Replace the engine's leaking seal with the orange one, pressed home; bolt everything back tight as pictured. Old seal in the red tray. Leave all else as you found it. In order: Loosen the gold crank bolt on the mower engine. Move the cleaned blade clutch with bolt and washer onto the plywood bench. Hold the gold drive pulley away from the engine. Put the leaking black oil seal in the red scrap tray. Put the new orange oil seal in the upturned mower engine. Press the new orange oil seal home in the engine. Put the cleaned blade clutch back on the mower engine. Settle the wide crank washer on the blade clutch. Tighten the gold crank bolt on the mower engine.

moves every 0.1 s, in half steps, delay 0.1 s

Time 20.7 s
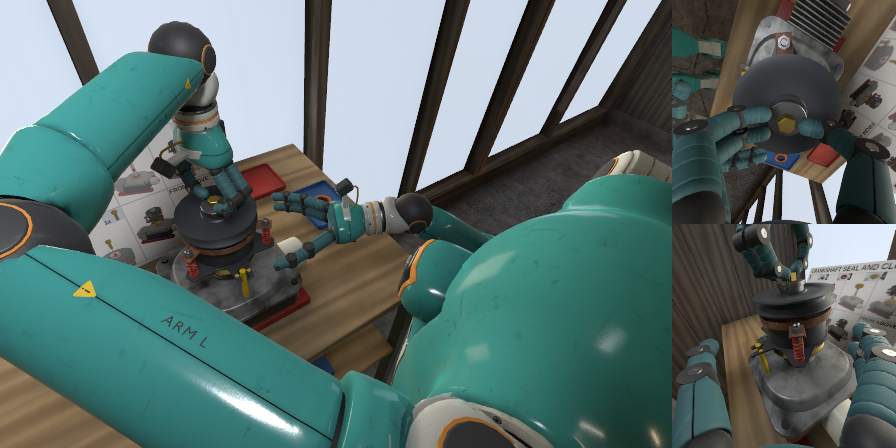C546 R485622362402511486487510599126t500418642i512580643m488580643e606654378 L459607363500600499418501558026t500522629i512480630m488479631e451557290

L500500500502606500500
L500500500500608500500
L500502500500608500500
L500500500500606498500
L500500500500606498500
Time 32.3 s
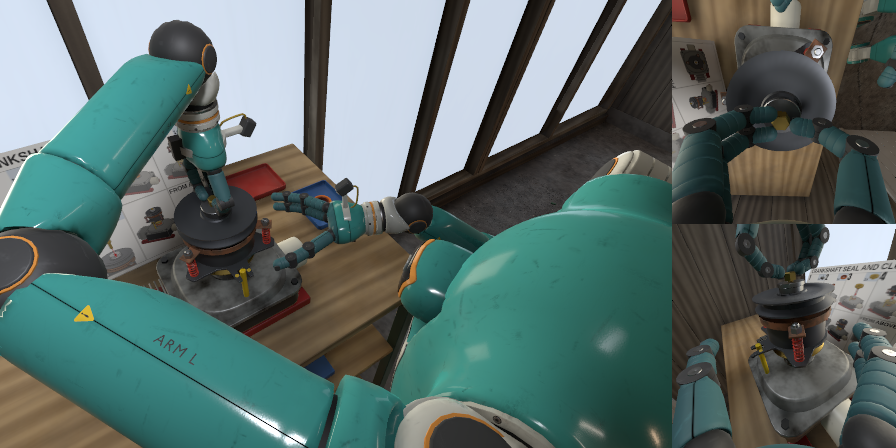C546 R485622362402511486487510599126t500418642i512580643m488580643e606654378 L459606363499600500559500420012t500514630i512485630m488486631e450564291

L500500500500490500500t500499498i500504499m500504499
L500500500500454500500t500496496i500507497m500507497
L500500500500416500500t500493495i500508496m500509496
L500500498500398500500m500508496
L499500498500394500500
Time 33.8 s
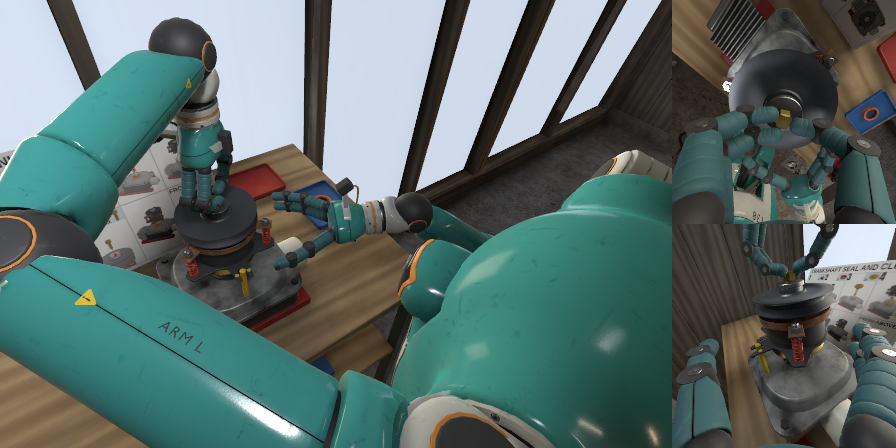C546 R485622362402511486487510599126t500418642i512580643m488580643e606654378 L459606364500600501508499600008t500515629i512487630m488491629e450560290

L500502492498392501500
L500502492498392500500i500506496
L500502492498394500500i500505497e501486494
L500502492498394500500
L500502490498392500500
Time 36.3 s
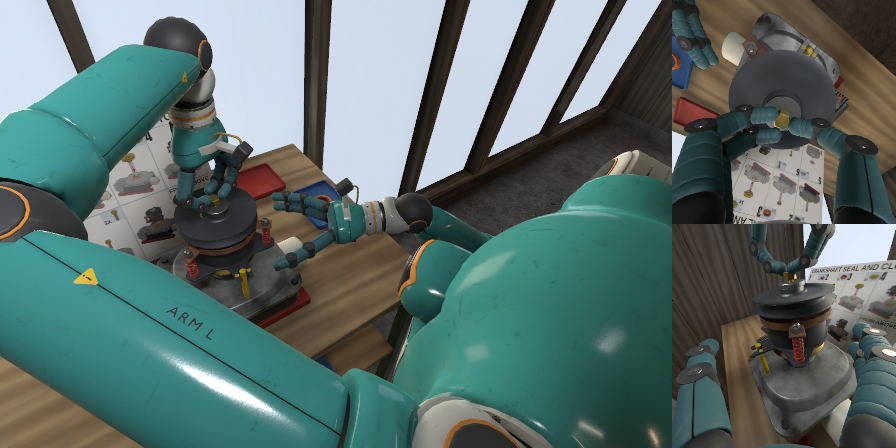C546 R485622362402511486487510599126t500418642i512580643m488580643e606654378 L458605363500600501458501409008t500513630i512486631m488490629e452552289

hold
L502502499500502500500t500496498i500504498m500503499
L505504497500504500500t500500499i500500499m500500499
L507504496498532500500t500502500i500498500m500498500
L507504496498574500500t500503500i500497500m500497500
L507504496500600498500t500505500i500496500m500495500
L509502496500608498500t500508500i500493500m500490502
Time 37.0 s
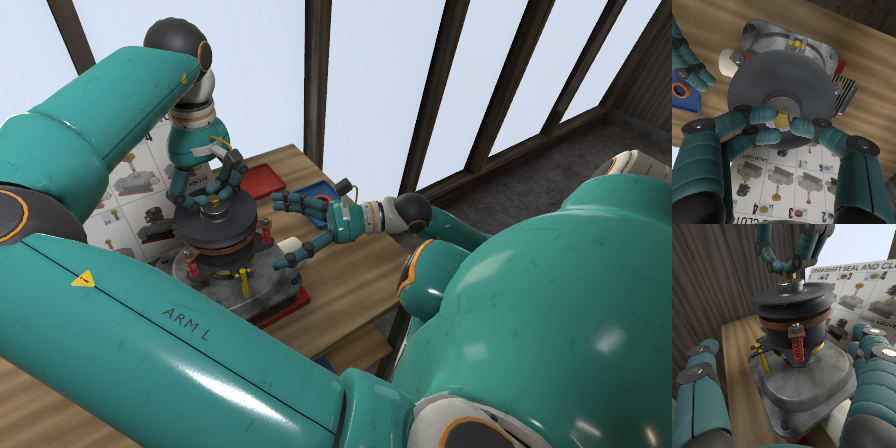C546 R485622362402511486487510599126t500418642i512580643m488580643e606654378 L458606363500600501429500430011t500515629i512484631m488490627e451553289

L510500494500610500500i500496500m500488503
L503500495500608500500t500504500m500489503
L498500500500606500500m500496501
L500502502500606500500
L501502502500608500500m500502500
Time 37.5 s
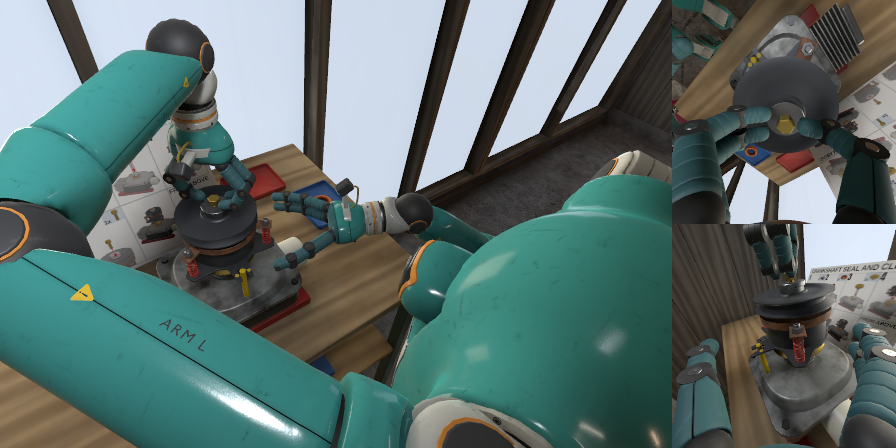C546 R485622362402511486487510599126t500418642i512580643m488580643e606654378 L459606363500600500403500523027t500522629i512479631m488477631e451557289

L500500500500608498500
L500498500500606498500
L500500500502606500500
L500502500502606500500
L500500500500608500500
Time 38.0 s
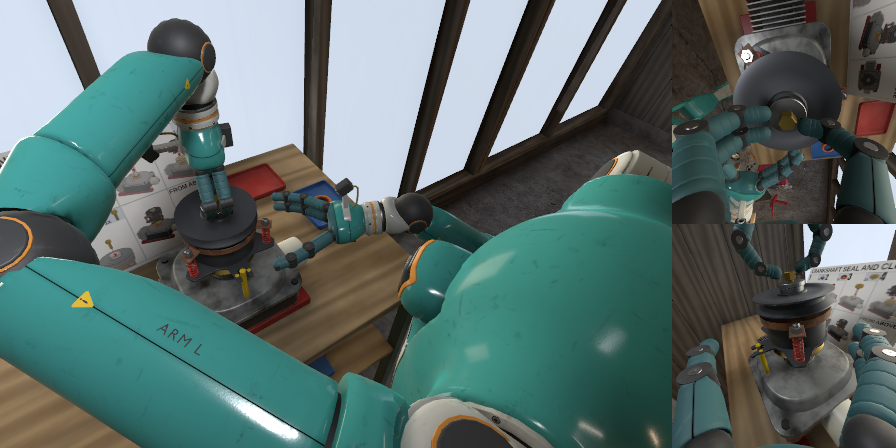C546 R485622362402511486487510599126t500418642i512580643m488580643e606654378 L459606363500600500467500594026t500522629i512479631m488479630e450559290

L500500500500608500500
L500500500500606498500
L500502500500606498500
L500500500500608500500
L500500500500608500500
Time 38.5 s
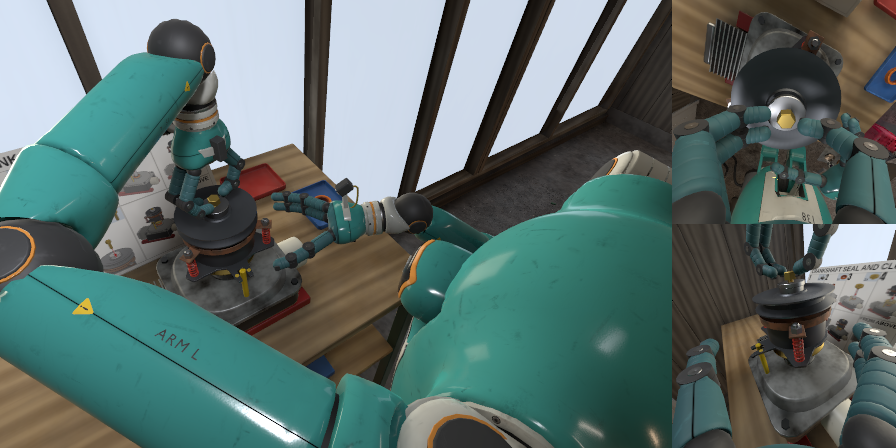C546 R485622362402511486487510599126t500418642i512580643m488580643e606654378 L459606363500600500562500578026t500522629i512479631m488479630e450562290

L500500500500606498500
L500500500500606498500
L500500500502606500500
L500500500502606500500
L500500500500606498500
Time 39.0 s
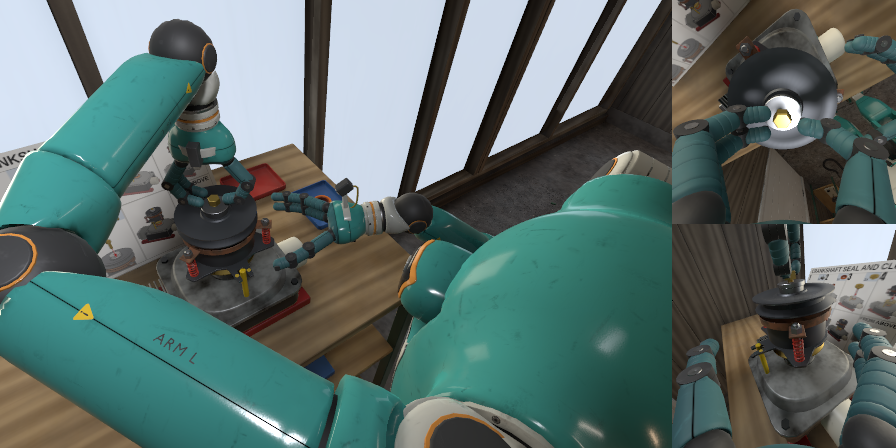C546 R485622362402511486487510599126t500418642i512580643m488580643e606654378 L459606363499600500599501489026t500522629i512479631m488479630e450564291

L500500500500608498500
L500500500500608500500
L500500500500578500500
L500500500500534500500
L500500500500508500500
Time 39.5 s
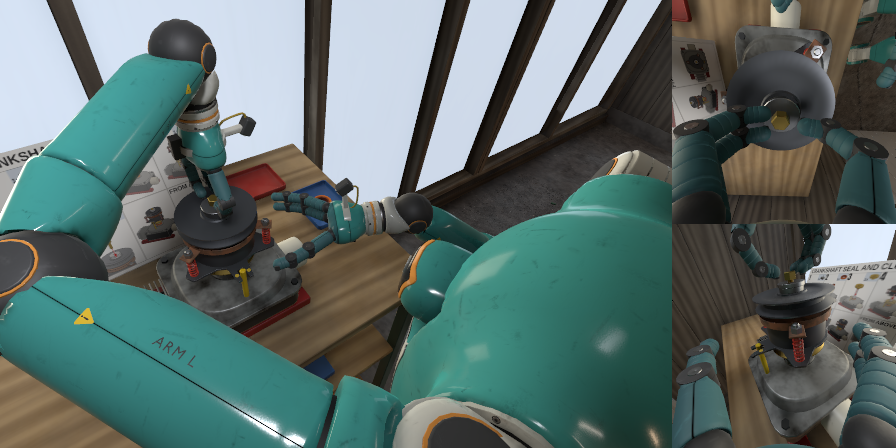C546 R485622362402511486487510599126t500418642i512580643m488580643e606654378 L459606363500600500558500418026t500522629i512479631m488479630e449565291

hold
Lt500499500i500501500m500501500
Lt500495500i500505500m500505500
hold
L500500500500498500500t500496500i500505500m500505500
L500500500500496500500t500497500i500505500m500505500
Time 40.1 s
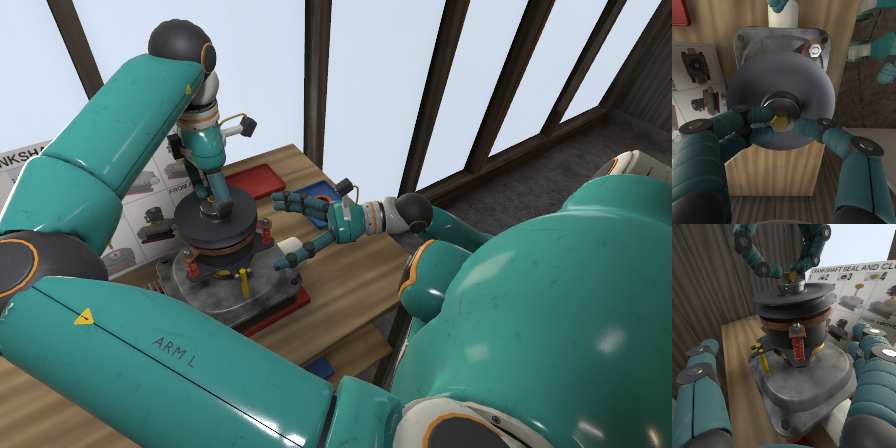C546 R485622362402511486487510599126t500418642i512580643m488580643e606654378 L459606363500600500557500418018t500518629i512483631m488483630e449565291

Lt500497500i500505500m500505500
L500500500500498500500t500497500i500502500m500505500
L500500498500498500500t500496500i500500499m500499500
L500502498500498500500t500496500m500499499e499494498
L500502498500498500500t500499499i500503499m500503499
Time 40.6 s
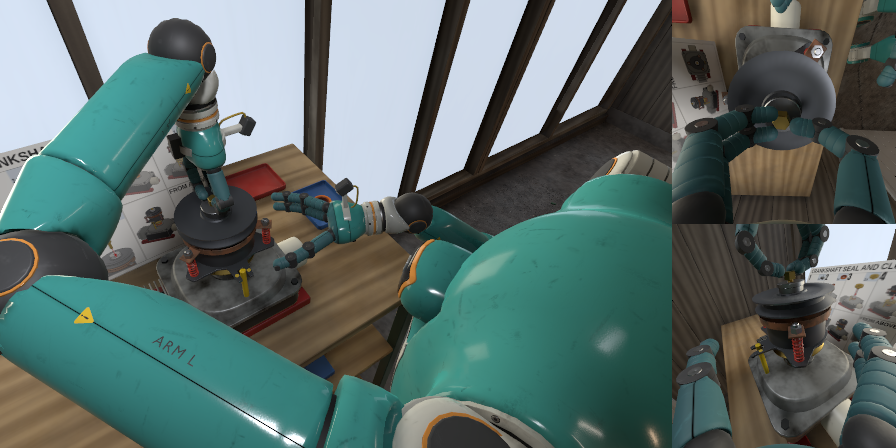C546 R485622362402511486487510599126t500418642i512580643m488580643e606654378 L459606363500600500559501419011t500514630i512486631m488486631e449565291

L500500500500496500500t500498497i500507497m500507497
L500500500500470500500t500496497i500508497m500509497
L500500498500430500500t500495496i500508496m500508496
L500500498500402500500t500494497i500508496m500509496
L500500498498394500500t500493496
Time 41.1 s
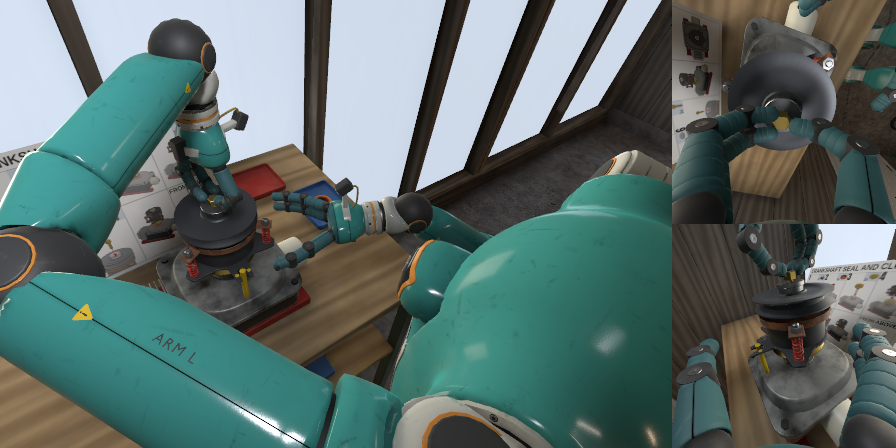C546 R485622362402511486487510599126t500418642i512580643m488580643e606654378 L459606363500600501583501445010t500514628i512487631m488486631e449564291

L499500496498392501500
L499500496498392501500m500509495
L499500496500392502500
L500500494500394500500
L500500494500392500500
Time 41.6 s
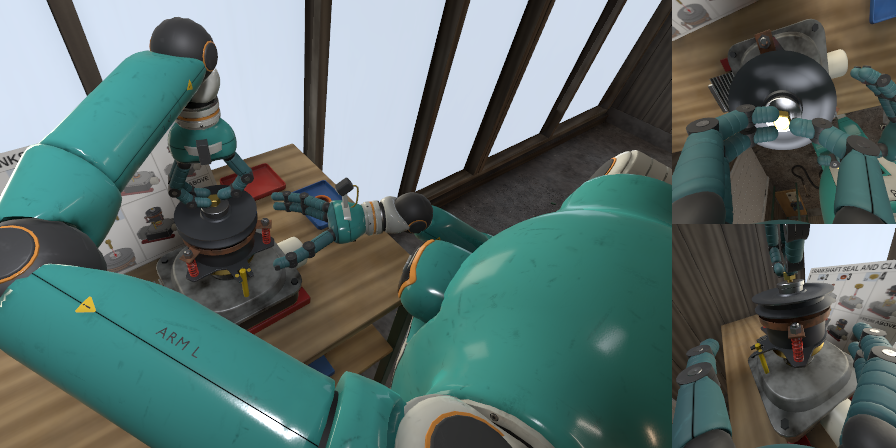C546 R485622362402511486487510599126t500418642i512580643m488580643e606654378 L459606364499600500592501540010t500514629i512487631m488487631e450563291

L500502494498392501500
L500502494498392501500m500502500
L500502494498392500500e501488494
L500502494500392500500
L500502494498392501500
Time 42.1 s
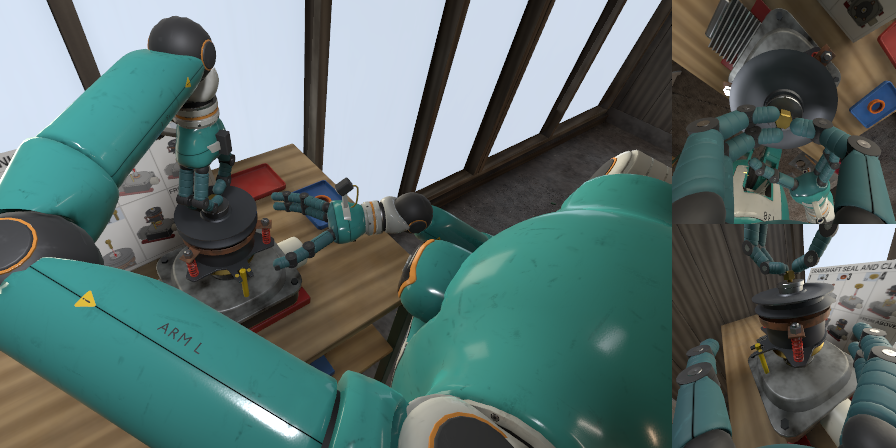C546 R485622362402511486487510599126t500418642i512580643m488580643e606654378 L459606364500600500516500599008t500515629i512488631m488492629e450561291

L500502494498392501500
L500502492498392501500
L500502492498394500500
L500502492498392500500i500507495m500499500
L500502492498392501500
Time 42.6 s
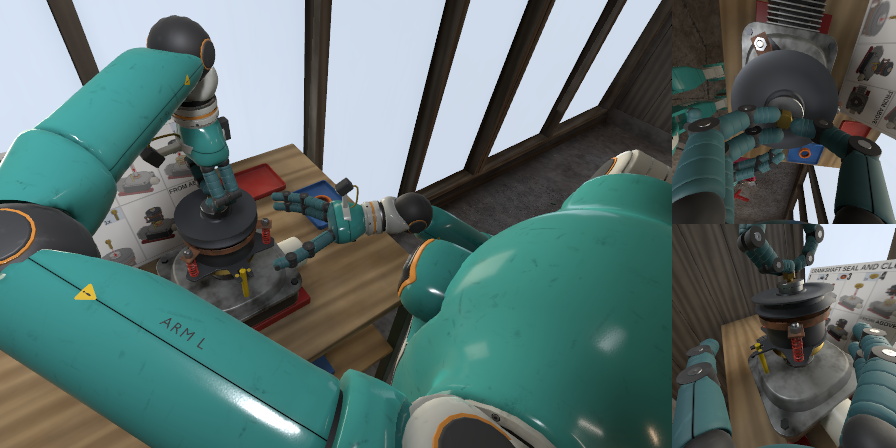C546 R485622362402511486487510599126t500418642i512580643m488580643e606654378 L459605364501600500426500567008t500515629i512488631m488492629e450558290

L500504492498392501500
L502502492500392500500
L502502492500394500500
L502502492498394500500i500506497m500505498e501484494
L502504492498392500500
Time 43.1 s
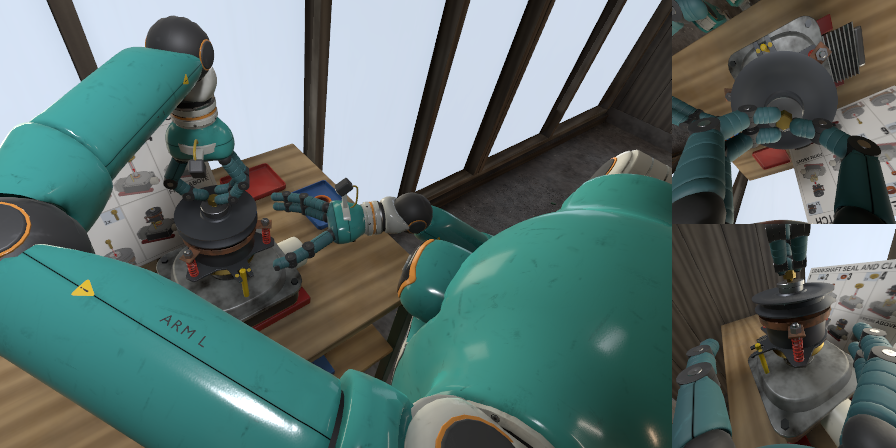C546 R485622362402511486487510599126t500418642i512580643m488580643e606654378 L459605364500600501403500474008t500514629i512489630m488490629e451556290

L504504493498392500500
L504504493498394500500
L504504493498420500500
L504504493498464500500
hold
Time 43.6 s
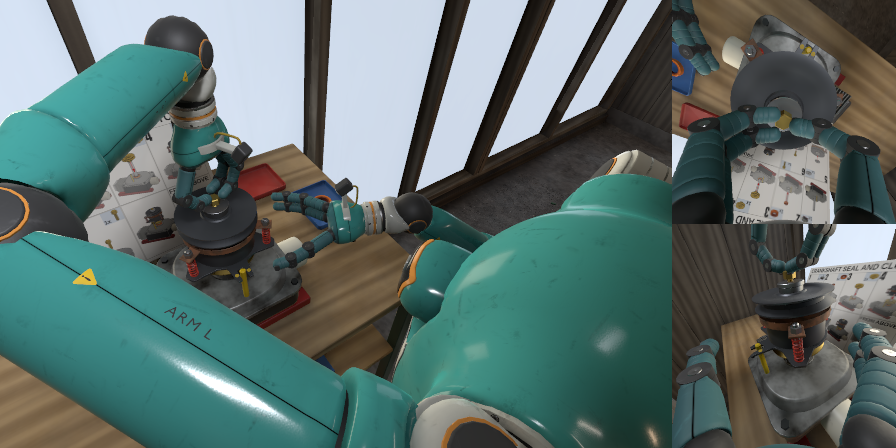C546 R485622362402511486487510599126t500418642i512580643m488580643e606654378 L459605364500600501456501410008t500514629i512488630m488489630e451552289

hold
L500500498500500500500
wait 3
L500500500
hold
Lt500492496i500509496m500508497
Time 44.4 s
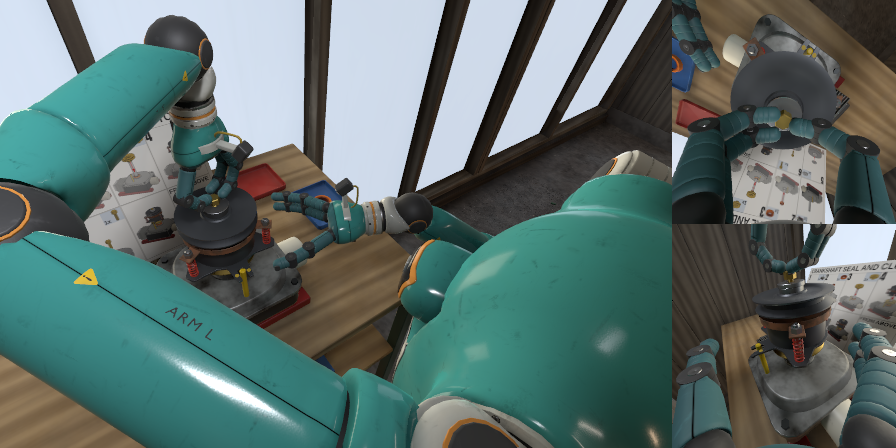C546 R485622362402511486487510599126t500418642i512580643m488580643e606654378 L459605363500600501457501410008t500514629i512488631m488489630e452552289

hold
Li500508496m500507497
L501502496t500496498i500503498m500503498
L503504495500502500500t500500499i500499500m500499500
L503506495498534500500t500502500i500498500m500498500
L503506495498576500500t500504500i500497500m500497500
L505504495500600500500t500505500i500495500m500496500
